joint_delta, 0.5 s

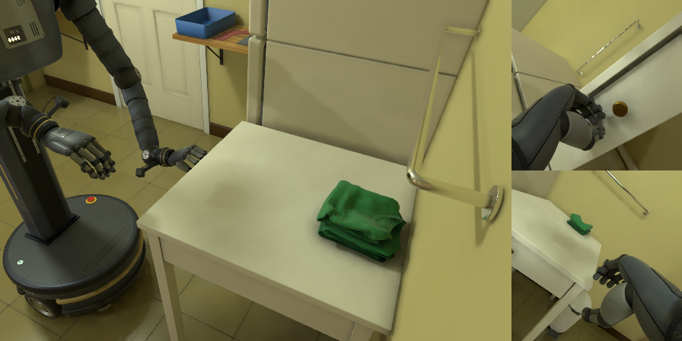R joints 49 60 -87 135 -12 -74 90, 471 -185 883, 44 1 -90, 90 3 44, 52, tips 15 14 125, 21 80 125, 4 80 125, -13 80 122, -28 83 110. L joints 20 14 -62 56 -105 -60 142, 600 91 721, 92 -7 -40, -40 3 -92, 8, tips 12 -34 123, 24 -58 126, 4 -55 125, -12 -56 122, -27 -57 110. Torso joints 685. Base. Camera 1050 -683 1422, -27 74 -61, 93 37 4

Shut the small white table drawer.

R500500500500500500500499t500501500i500499500m500499500r500500500l500500500 L429559524657549534395515t502506501i498492499m500491500r500491500l500491500 B500500500
